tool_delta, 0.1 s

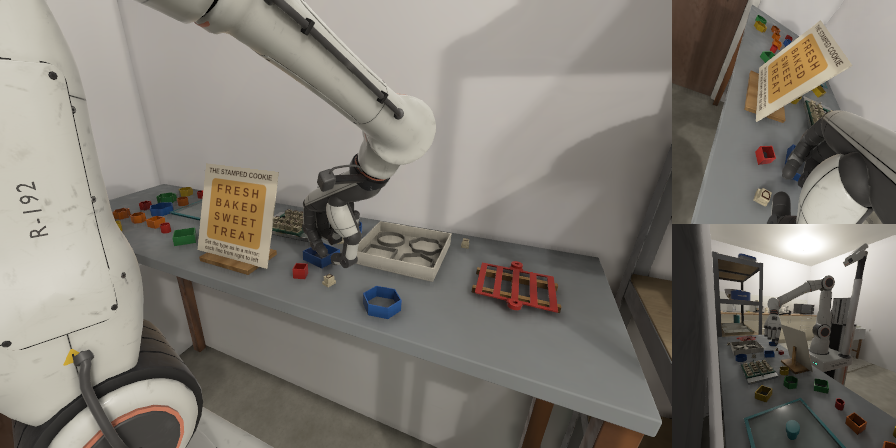R -16 320 568, 0 100 1, -62 0 79, 8, tips 24 46 154, 25 89 157, 9 62 105, -14 57 94, -30 55 85. Base. Camera 1189, -1 39 92, 100 2 0

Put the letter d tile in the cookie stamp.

R502500507500500500499t500500500i500499500m500500501r500500500l501500499 B500500500
